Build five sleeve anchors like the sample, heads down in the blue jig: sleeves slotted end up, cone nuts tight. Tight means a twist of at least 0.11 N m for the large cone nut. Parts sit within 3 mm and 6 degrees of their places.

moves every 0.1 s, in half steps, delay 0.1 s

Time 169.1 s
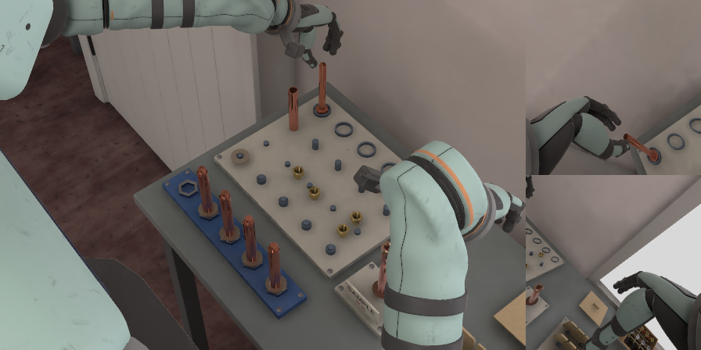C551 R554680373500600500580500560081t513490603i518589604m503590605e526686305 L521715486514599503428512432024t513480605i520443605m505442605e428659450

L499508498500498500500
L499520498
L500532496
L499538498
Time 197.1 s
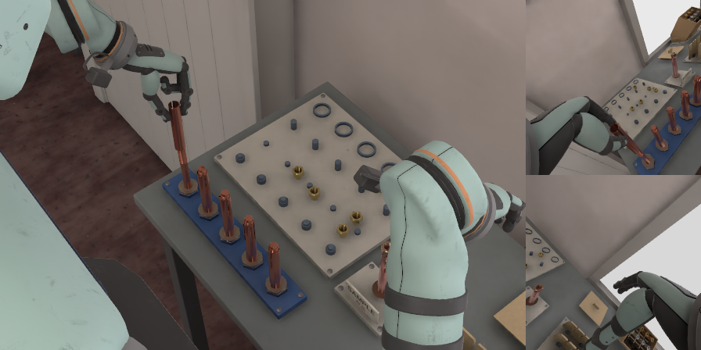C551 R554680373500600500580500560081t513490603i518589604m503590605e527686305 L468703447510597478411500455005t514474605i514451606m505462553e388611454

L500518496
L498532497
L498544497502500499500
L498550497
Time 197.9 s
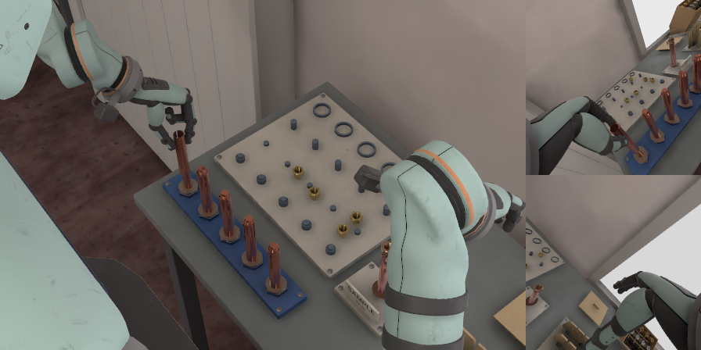C551 R554680373500600500580500560081t513490603i518589604m503590605e527686305 L468719447512597479410501455005t514474605i514451606m505462553e391625456

L501522497e503520501
L498512497
L499506498
L499500498
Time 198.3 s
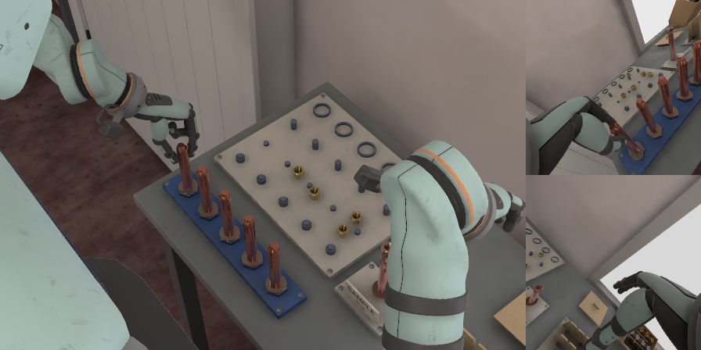C551 R554680373500600500580500560081t513490603i518589604m503590605e527686305 L468726447512597479410501455005t514474605i514451606m505462553e393630456

hold
hold
Lt501492498i500508497
L501496497t500497499i500503499
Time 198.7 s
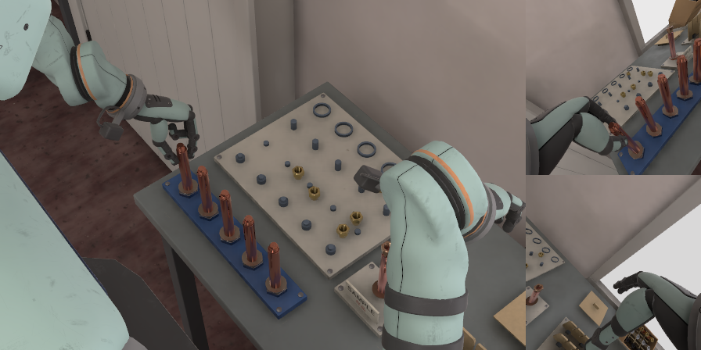C551 R554680373500600500580500560081t513490603i518589604m503590605e527686305 L468726447512597479411501455005t514474605i514451606m505462553e393630456

L501494497t500501500i500499500
Lt500501500i501499500
L499488498t500502500i500498500
L498480497t500502500i500498500
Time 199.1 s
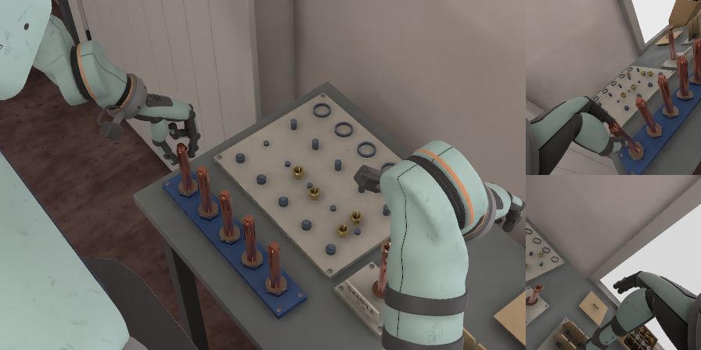C551 R554680373500600500580500560081t513490603i518589604m503590605e527686305 L468726447512597479410501455007t514476605i514449606m505462553e393630456

L500466496t500506500i500493500m500500501
L501456497t500507500i500491500m500501504
L499462498t499504500i499493500m500501503
L498474497i499497499m500501506
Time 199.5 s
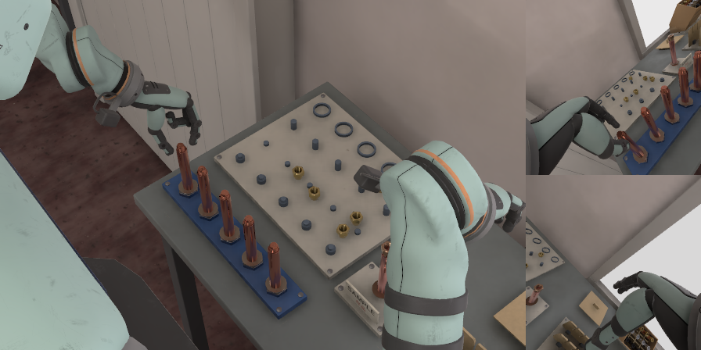C551 R554680373500600500580500560081t513490603i518589604m503590605e527686305 L468718447512597479411501455016t513481605i514442606m505463555e392625456

L501484497m500500505
Lm500500505
Lm500500502
Lm500500502
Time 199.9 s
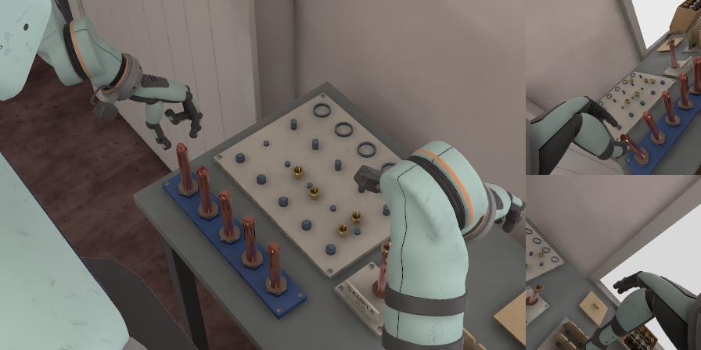C551 R554680373500600500580500560081t513490603i518589604m503590605e527686305 L468716447512597479410501455017t513482605i513440605m505464561e391622456

hold
Le494510497
Le482524492
Le474528490
Le471526489
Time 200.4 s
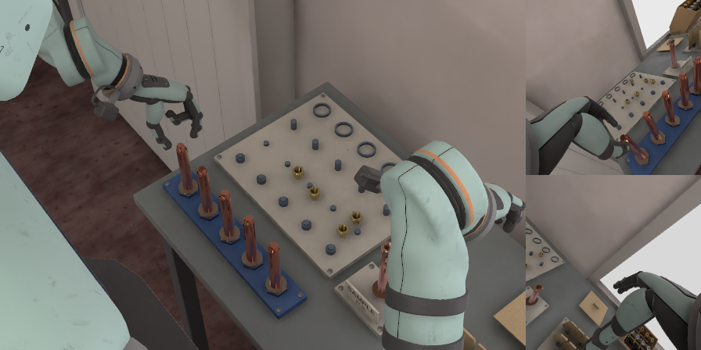C551 R554680373500600500580500560081t513490603i518589604m503590605e527686305 L468716446512597479411501455017t513482605i513440605m505464562e389624455

Le470530487
Le472532486
Le473534485
Le471540482
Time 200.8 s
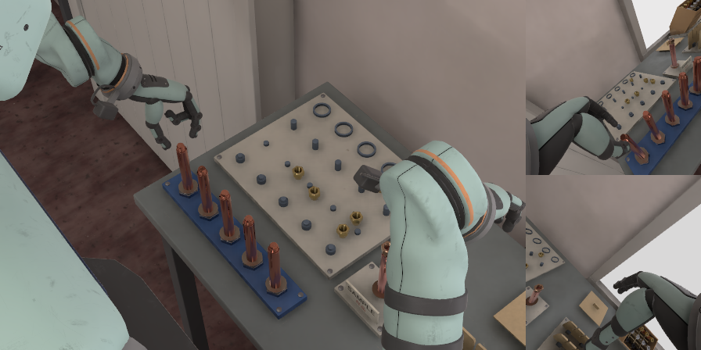C551 R554680373500600500580500560081t513490603i518589604m503590605e527686305 L468716447511597479410501455017t513482605i513440605m505464562e383631452

Le469546478
L501496497502500499500e469552474
Le474550473
L499496498
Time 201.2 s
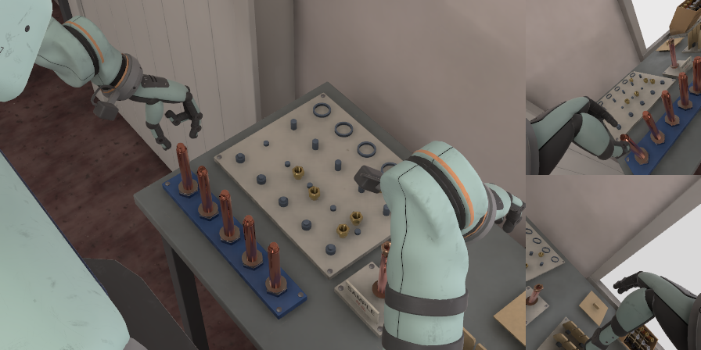C551 R554680373500600500580500560081t513490603i518589604m503590605e527686305 L468716446511597479410501456017t513482605i513440605m505464562e376640448

hold
hold
L508486498
L518476499503502501500
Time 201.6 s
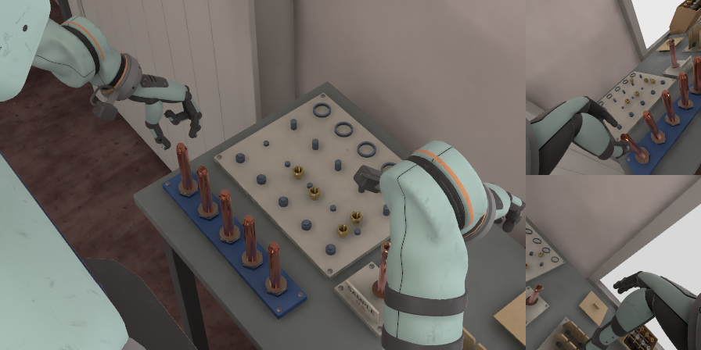C551 R554680373500600500580500560081t513490603i518589604m503590605e527686305 L468716447512597480410501455017t513482605i513440605m505464562e375643446

L547478501506504503500
L576488505510508506500
L594506509513510507500
L603522509513510507500
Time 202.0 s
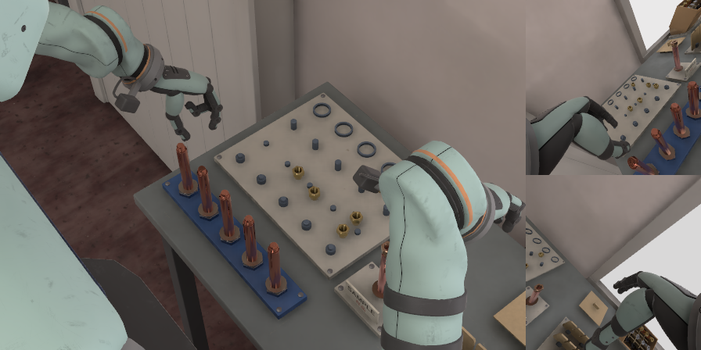C551 R554680373500600500580500560081t513490603i518589604m503590605e527686305 L478713448509598483409501459017t513482605i513440605m505464562e383647449

L602534507515510506500
L595544506516510505500
L583558504515510506500
L571564504514510504500
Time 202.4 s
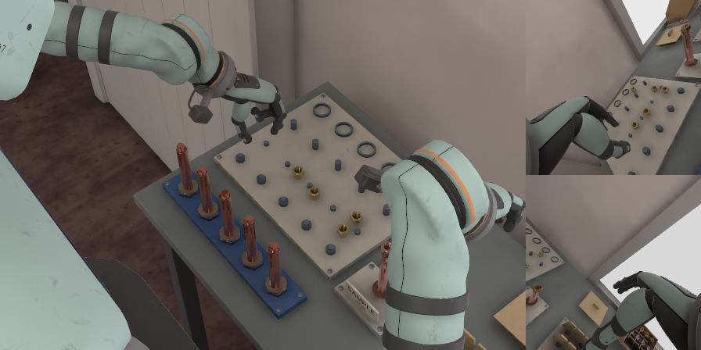C551 R554680373500600500580500560081t513490603i518589604m503590605e527686305 L500721450503600493406500466017t513482605i513440605m505464562e404661450

L547560501511506503500
L522552499507504501500
L506534499
L500518500
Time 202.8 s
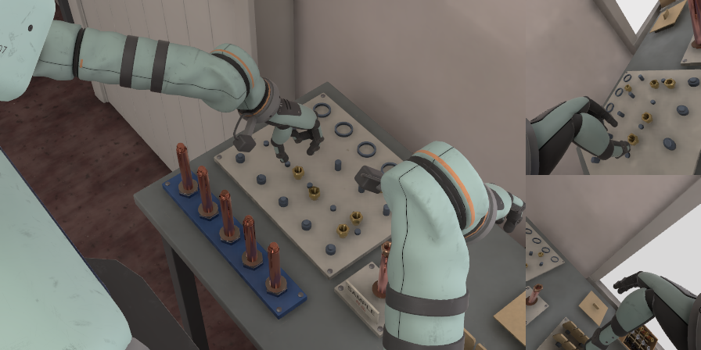C551 R554680373500600500580500560081t513490603i518589604m503590605e527686305 L511734451500600500404499472017t513482605i513440605m505464562e418669445

L497506499
hold
hold
hold
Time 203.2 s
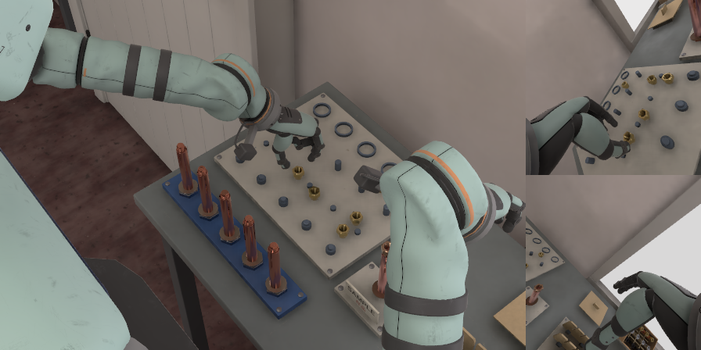C551 R554680373500600500580500560081t513490603i518589604m503590605e527686305 L511737452500600500404500472017t513482605i513440605m505464562e418670444

L499504498500502500500
L500512500500506500500
L500520500
L499522498500502500500
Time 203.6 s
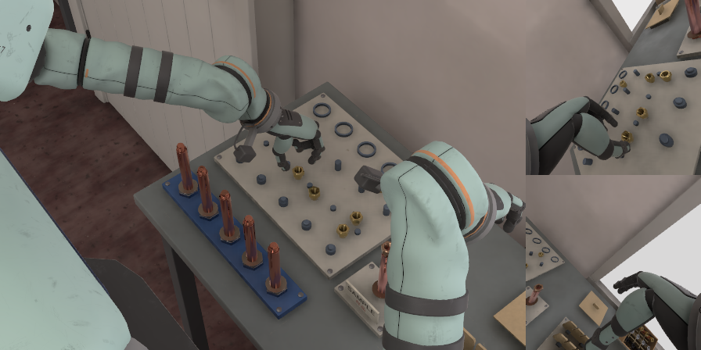C551 R554680373500600500580500560081t513490603i518589604m503590605e527686305 L511740452500600500403500474017t513482605i513440605m505464562e419670444

L498518497
L499512498
hold
hold
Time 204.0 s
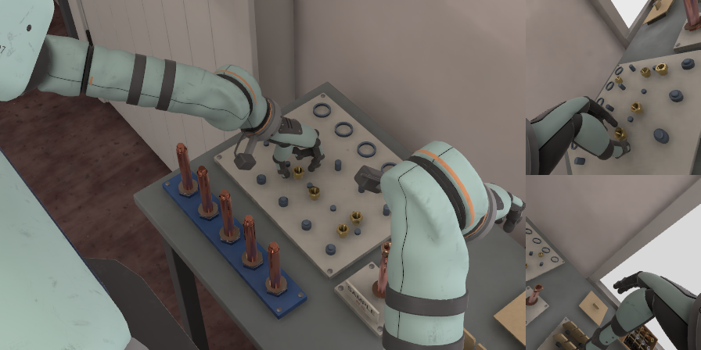C551 R554680373500600500580500560081t513490603i518589604m503590605e527686305 L511744452500600500403500475017t513482605i513440605m505464562e420672443

hold
Lt500494499i500504500
hold
Lt500494500i500504500
Lt500496500i500504500
Li500504500
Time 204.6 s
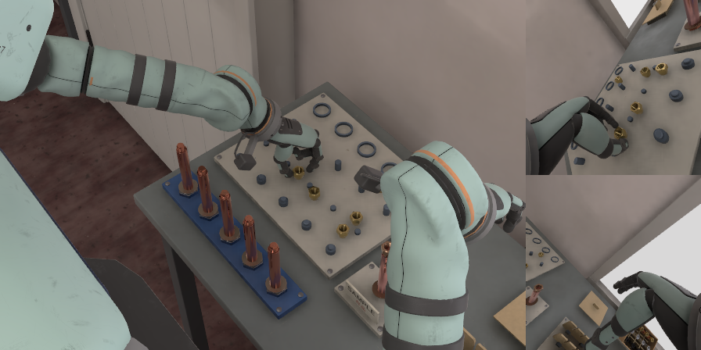C551 R554680373500600500580500560081t513490603i518589604m503590605e527686305 L511744452500600500403500475010t513477604i513444605m505464562e420672443

Lt500496500i500504500
Lt500496500i500504500
Lt500500499i500501500
Lt500497499i500505499m500500499
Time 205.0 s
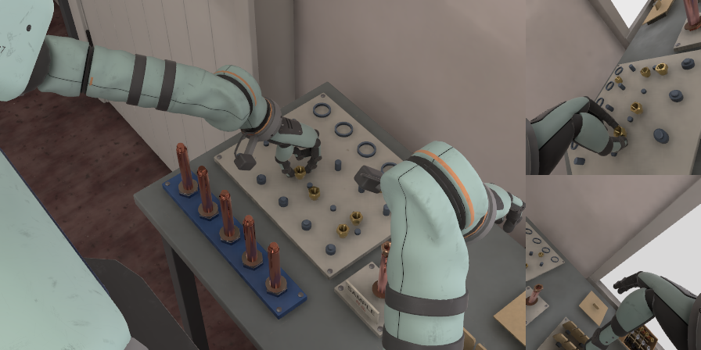C551 R554680373500600500580500560081t513490603i518589604m503590605e527686305 L511744452500600500403500475006t513474605i513447606m505464562e420672443

Lt501496498i501505498m500500497
Lt501494499i501506498
Lm500500497
Lt500494499m500500497
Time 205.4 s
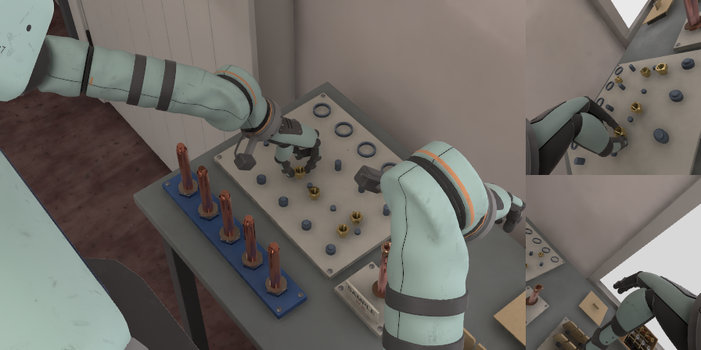C551 R554680373500600500580500560081t513490603i518589604m503590605e527686305 L511744452500600500403500475005t513474604i513448605m505464560e420672443

hold
Lm500500498
L501492497
L499482498
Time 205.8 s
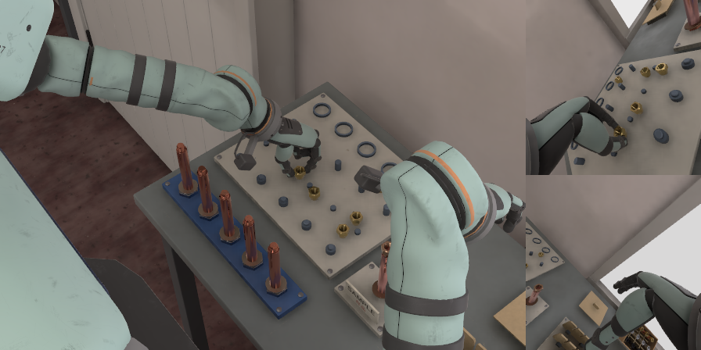C551 R554680373500600500580500560081t513490603i518589604m503590605e527686305 L511744452500600500403500475005t513474604i513448605m505463557e420672443

L494464497500494500500
L484448495500484500500
L471438493500474500500
L459438493500466500500
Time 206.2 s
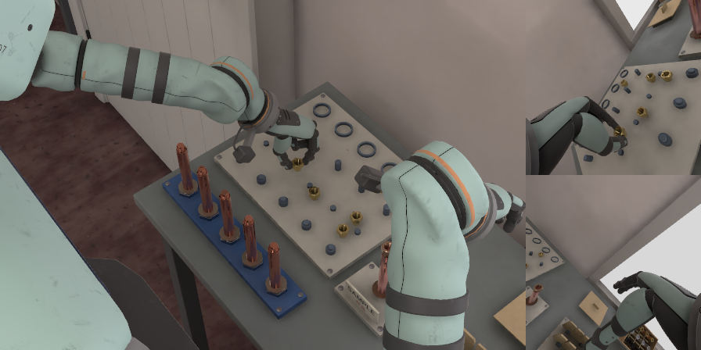C551 R554680373500600500580500560081t513490603i518589604m503590605e527686305 L510737451500600500405500469005t513474604i513448605m505464557e417671444

L452444492502464499500
L445448492501462502500
L442452491501462502500
L440456490500462500500
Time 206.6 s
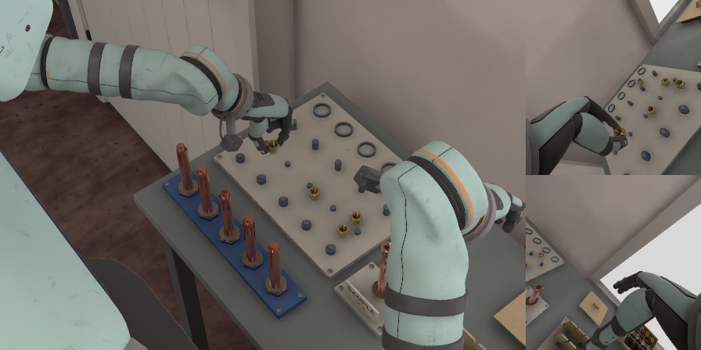C551 R554680373500600500580500560081t513490603i518589604m503590605e527686305 L500725450500600500416500445005t513474604i513448605m505464557e406671443

L437460490500462500500
L437462490501462502500
L436466488501462502500
L433470487498462501500e463502487
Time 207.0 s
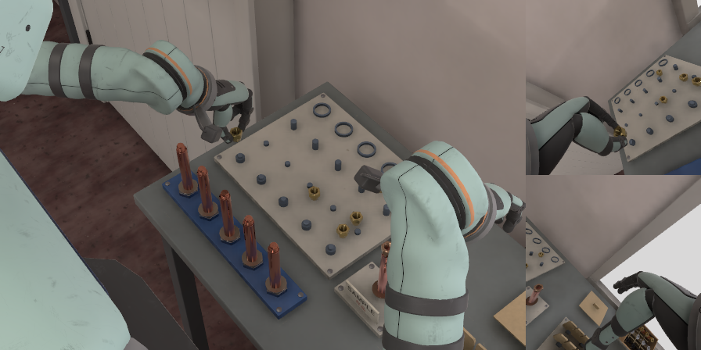C551 R554680373500600500580500560081t513490603i518589604m503590605e527686305 L486716449501600501436501424005t513474604i513448605m505464557e396671441

L432476490498464501500
L432482490501470502500
L447494491501478502500
L468510493
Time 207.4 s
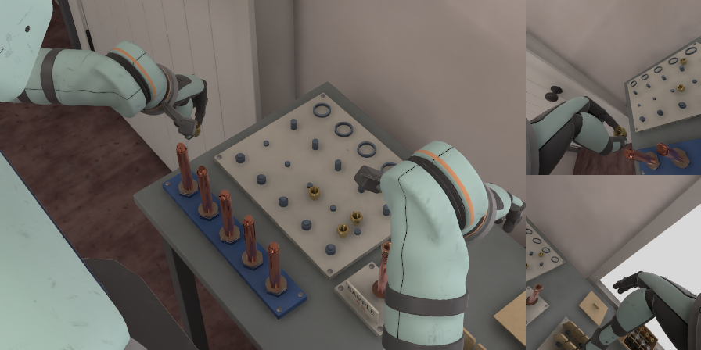C551 R554680373500600500580500560081t513490603i518589604m503590605e527686305 L472711447501600501458501409005t513474604i513448605m505464557e387672437

L488514495
L496510497
L499506498
hold
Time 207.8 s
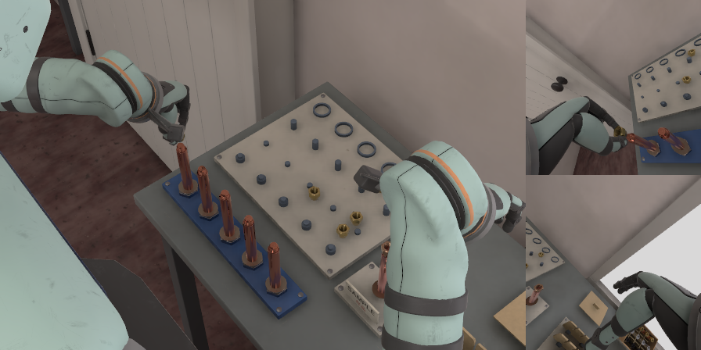C551 R554680373500600500580500560081t513490603i518589604m503590605e527686305 L468713446500600501462501408005t513474604i513448605m505464557e384672435

L500500496
hold
hold
hold
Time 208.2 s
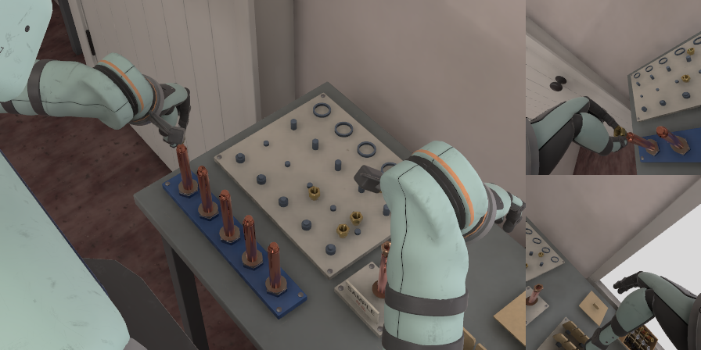C551 R554680373500600500580500560081t513490603i518589604m503590605e527686305 L468714446500600500462500408005t513474604i513448605m505464557e384672435

L499500498t501491497i501508498m500499499
L497504499t501489497i501509498m500500498
L497506499i501510497
L499504498m500500498
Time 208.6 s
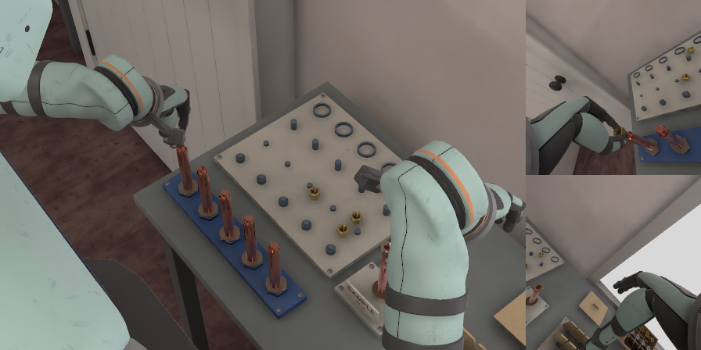C551 R554680373500600500580500560081t513490603i518589604m503590605e527686305 L467715446500600500462500408005t513473604i513448605m505463555e384672435

L498504497t501490497
L499504498
hold
Lm500499499
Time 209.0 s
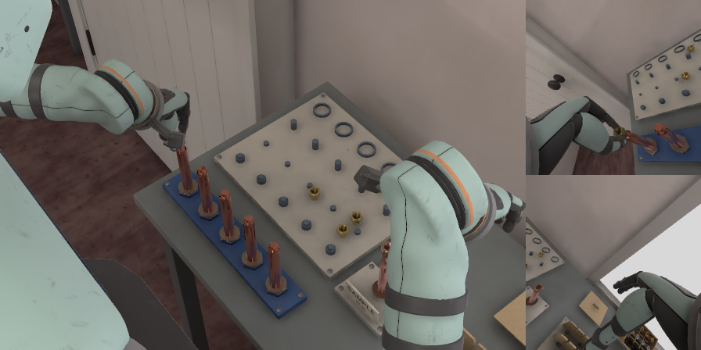C551 R554680373500600500580500560081t513490603i518589604m503590605e527686305 L467717446500600500462501408005t513473604i513448605m506463554e384673434

L500498496500506500500
L499498498500514500500
L499498498500534500500
L499498498500558500500
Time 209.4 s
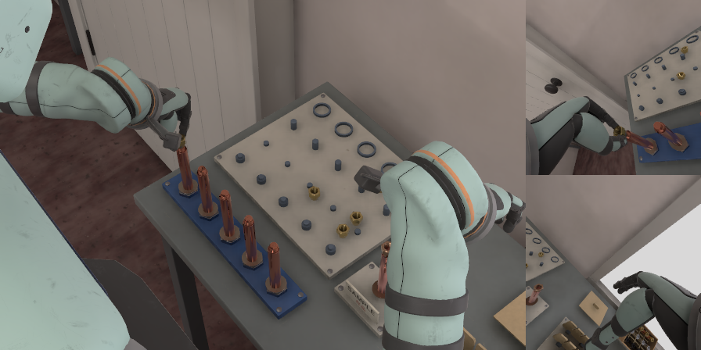C551 R554680373500600500580500560081t513490603i518589604m503590605e527686305 L467717446500600501454501411005t513473604i513448605m506462553e383671435

L499498498498582501500
L499500498498600501500e479384548
L499500498498608501500
L499498498497606499500
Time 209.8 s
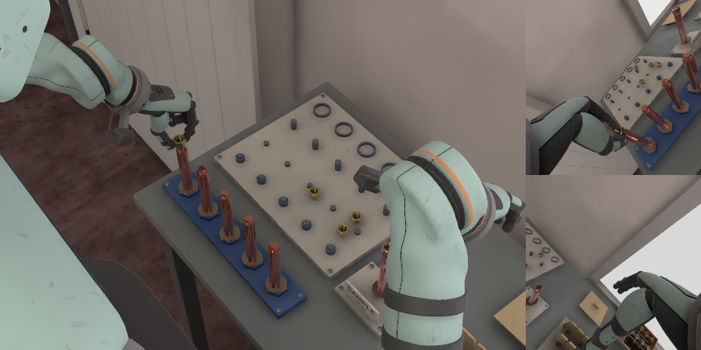C551 R554680373500600500580500560081t513490603i518589604m503590605e527686305 L467717446499600500409499458005t513473604i513448605m506462553e377652444

L500498500497590499500
L499496503499572498500
L500496504500566500500
L499498503500576500500
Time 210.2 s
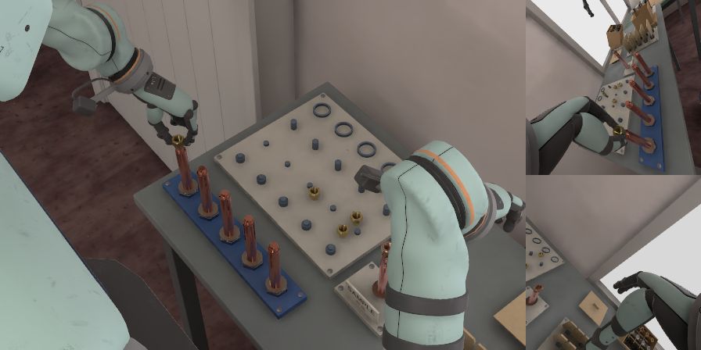C551 R554680373500600500580500560081t513490603i518589604m503590605e527686305 L467717447499600501402499520005t513473604i513448605m506462553e384633452

L501498497500594500500
L502496495499606498500
L503496494497610499500
L503498496498610501500
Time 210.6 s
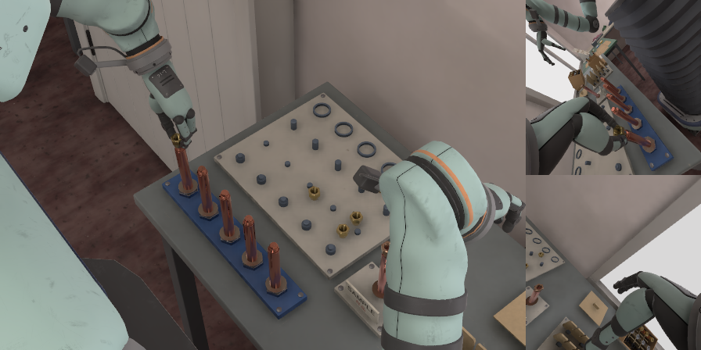C551 R554680373500600500580500560081t513490603i518589604m503590605e527686305 L467717447500600501439500579005t514473604i513448605m506462553e391638455

L503498496501610502500e585524512
L502498495501612502500
L500498496501610502500
L498498497503610501500
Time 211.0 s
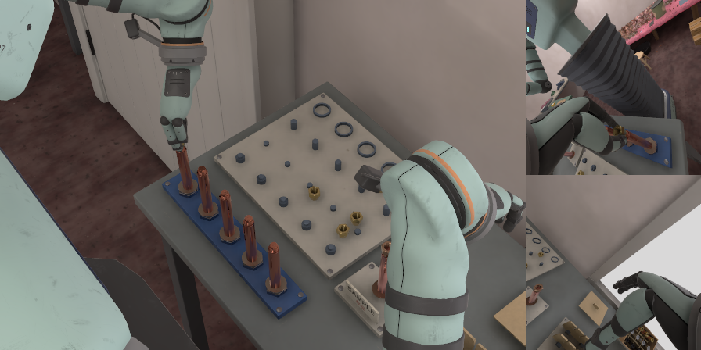C551 R554680373500600500580500560081t513490603i518589604m503590605e527686305 L468717446501600499517501598005t514473604i513448605m506462553e408644457

L498498497503610501500t499490497i502511497
L499498498503610501500
L499498498503610501500
L499498498504610503500
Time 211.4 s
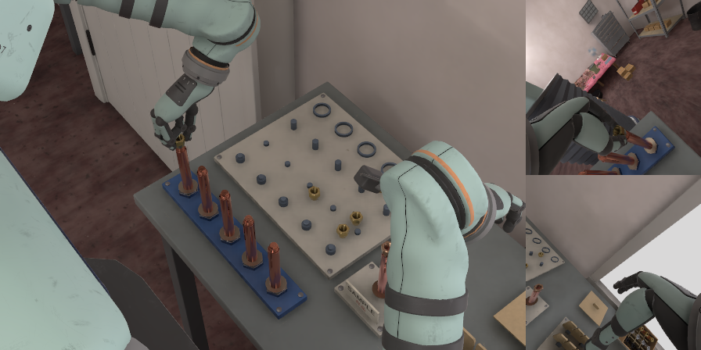C551 R554680373500600500580500560081t513490603i518589604m503590605e527686305 L468717446501600499584500554005t513472604i513448605m506462553e421646456

L499498498503610501500
L498498497503610501500
L498498497502608499500
L499498498502606499500e477516497
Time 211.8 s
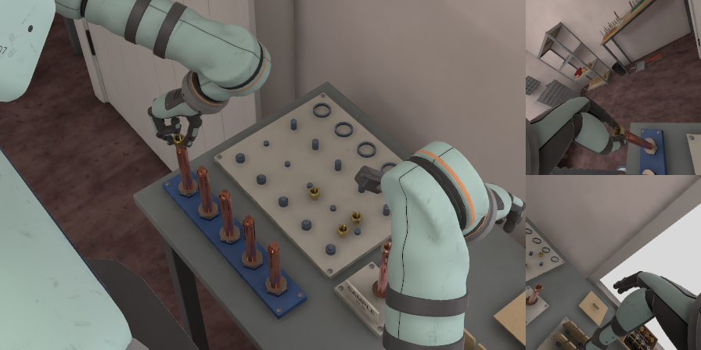C551 R554680373500600500580500560081t513490603i518589604m503590605e527686305 L468717446500600500596500473005t513472604i513448606m506462553e426647456

L497498499502606499500
L498498497501580502500
L498498497501534502500
hold
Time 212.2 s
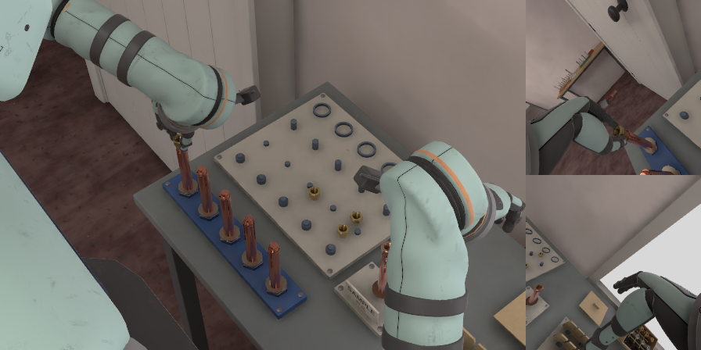C551 R554680373500600500580500560081t513490603i518589604m503590605e527686305 L467717446499600500560500420005t513472604i513448606m506462553e418652455

hold
hold
hold
L499498498t500493498i501508497
L499498498499494498500t500498499i500502499
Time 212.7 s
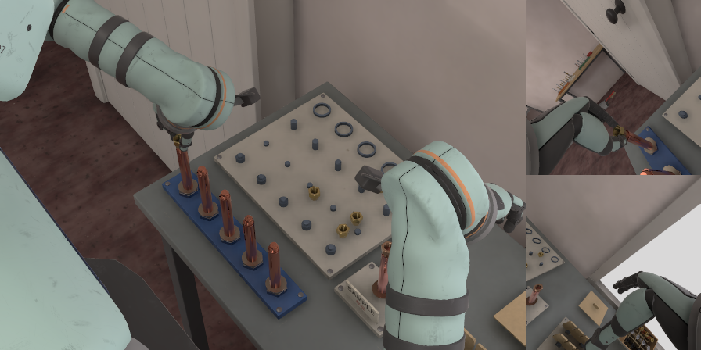C551 R554680373500600500580500560081t513490603i518589604m503590605e527686305 L468717446499600500560501420005t512472604i513448606m506462553e418652454

L499498498499486498500t500501500i500499500
L499498498500474500500t500501500i500498500
L501498497500452500500t500502500i500498500
L502498499500430500500t500502500i500498500
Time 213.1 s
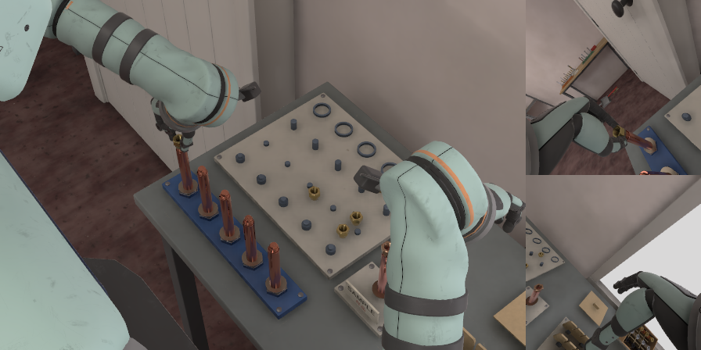C551 R554680373500600500580500560081t513490603i518589604m503590605e527686305 L467717446500600500568500427007t512474604i513446605m506462553e420651455

L502496499500414500500t501506500i500495500m500501502
L501494497500404500500m500501505
L499496498500400500500
L500496500500400500500t500502500m500500505
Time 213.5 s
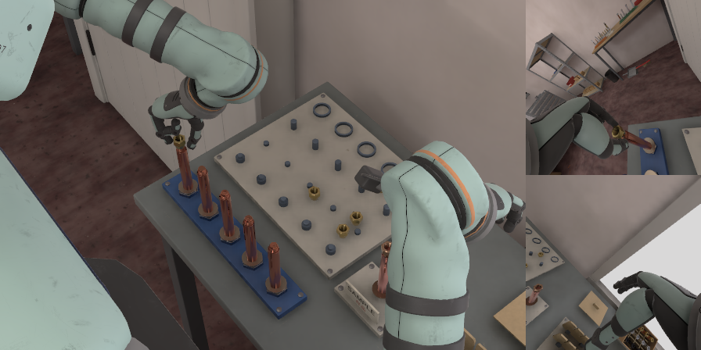C551 R554680373500600500580500560081t513490603i518589604m503590605e527686305 L468717446500600500598500481013t513479604i513442605m506463555e427646456

L500496500500400500500m500500505
L499496498500400500500
L499496498499402498500
L498496501499402498500
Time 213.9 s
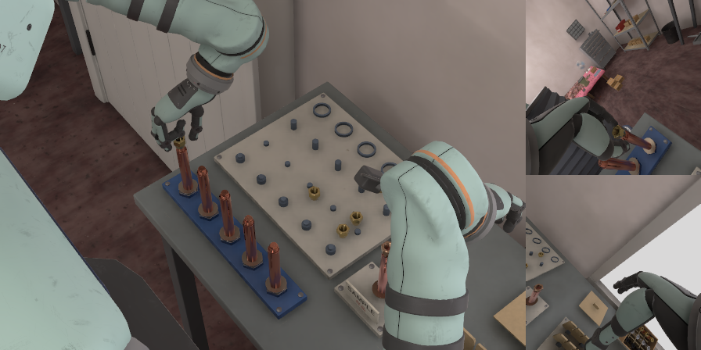C551 R554680373500600500580500560081t513490603i518589604m503590605e526686305 L468717446500600501584500555016t513480604i513441605m506463561e424643457

L497498499499400498500m500500501
L497498499500400500500
L497496499500400500500
L499496498501400497500
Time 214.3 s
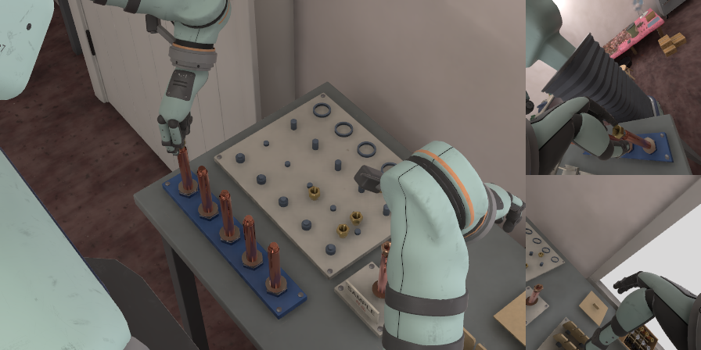C551 R554680373500600500580500560081t513490603i518589604m503590605e527686305 L468717446499600500522500597016t513481604i513441605m506463562e412642457

L498498497501402497500
L496498497499402498500
L496496497501400497500
L497496495502404499500e447458491
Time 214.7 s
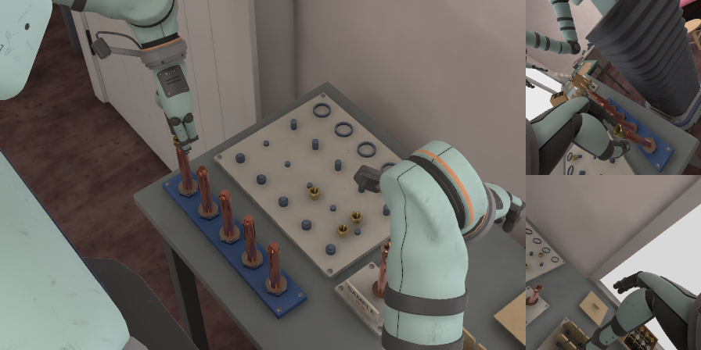C551 R554680373500600500580500560081t513490603i518589604m503590605e527686305 L468717447499600500448500586016t513481604i513441605m506463562e396639456

L497498495502418499500
L500498496501434497500
L500496496499442498500
L499496494500444500500
